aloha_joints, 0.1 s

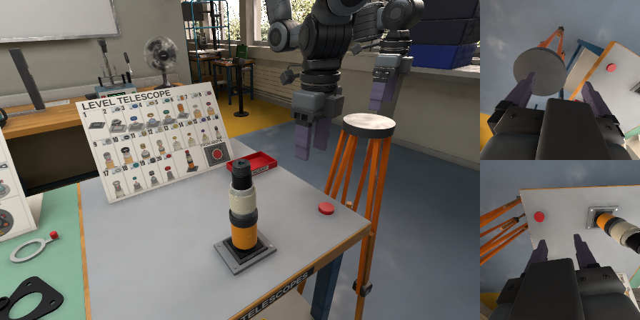R joints 63 27 -93 84 -72 -22 150, 450 -135 1045, 0 0 -100, -11 -99 0, 54. L joints 10 -1 -8 92 0 -102 8, 487 184 1078, 0 0 -100, 0 -100 0, 94. Torso joints 724. Base. Camera 654 -563 1272, -61 63 -48, 74 68 -4
[0.181, -0.025, -0.134, 1.604, -0.007, -1.787, 0.144, 1.00, 1.098, 0.470, -1.624, 1.465, -1.248, -0.388, 2.621, 0.57, 0.724, 0.000, 0.000, 0.000]

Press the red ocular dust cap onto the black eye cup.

[0.180, -0.026, -0.133, 1.604, -0.007, -1.787, 0.143, 1.00, 1.060, 0.331, -1.641, 1.277, -1.188, -0.392, 2.564, 0.57, 0.724, 0.000, 0.000, 0.000]
